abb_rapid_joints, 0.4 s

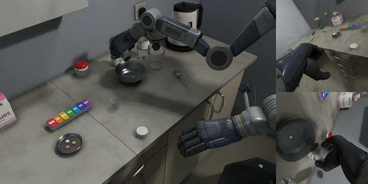R joints 16 48 31 61 -15 -61 -77, 594 -558 872, 0 -65 -76, 94 25 -22, 41, tips 16 19 124, 22 74 125, 4 76 125, -12 76 122, -28 88 110. L joints -28 8 5 109 -7 -60 18, 508 31 897, 31 -21 -93, -94 10 -33, 65, tips 15 -7 125, 21 -86 126, 3 -87 126, -12 -87 122, -28 -89 109. Torso joints 572. Camera 765 431 1475, -18 -74 -64, -97 25 -2
T_ROB_R: MoveAbsJ [16.1,47.8,30.8,60.9,-14.7,-61.2,-76.9], vmax, fine, tool0;
T_ROB_R: g_MoveTo 41.0;
T_ROB_R: Set_thumb [16.3,18.6,124.1];
T_ROB_R: Set_index [21.6,73.7,125.1];
T_ROB_R: Set_middle [4.0,75.5,125.5];
T_ROB_R: Set_ring [-12.4,75.7,121.5];
T_ROB_R: Set_little [-27.7,87.6,109.8];
T_ROB_L: MoveAbsJ [-27.7,8.2,5.3,109.4,-7.0,-60.5,18.0], vmax, fine, tool0;
T_ROB_L: g_MoveTo 64.6;
T_ROB_L: Set_thumb [15.0,-6.9,124.5];
T_ROB_L: Set_index [21.2,-86.3,125.8];
T_ROB_L: Set_middle [3.4,-86.7,125.7];
T_ROB_L: Set_ring [-12.4,-87.0,121.7];
T_ROB_L: Set_little [-27.8,-88.7,109.4];
Set_torso [572.0];

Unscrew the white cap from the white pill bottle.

T_ROB_R: MoveAbsJ [16.0,50.9,27.8,55.7,-23.1,-63.3,-72.6], vmax, fine, tool0;
T_ROB_R: g_MoveTo 26.1;
T_ROB_R: Set_thumb [19.0,62.6,107.1];
T_ROB_R: Set_index [20.5,48.8,118.1];
T_ROB_R: Set_middle [4.4,60.0,120.8];
T_ROB_R: Set_ring [-11.8,70.1,120.6];
T_ROB_R: Set_little [-27.8,88.5,109.8];
T_ROB_L: MoveAbsJ [-27.7,8.2,5.2,109.5,-7.0,-60.5,18.0], vmax, fine, tool0;
T_ROB_L: g_MoveTo 64.9;
T_ROB_L: Set_thumb [15.7,-6.6,124.5];
T_ROB_L: Set_index [21.2,-86.1,125.8];
T_ROB_L: Set_middle [3.5,-87.6,125.7];
T_ROB_L: Set_ring [-12.4,-86.5,121.7];
T_ROB_L: Set_little [-27.7,-88.7,109.6];
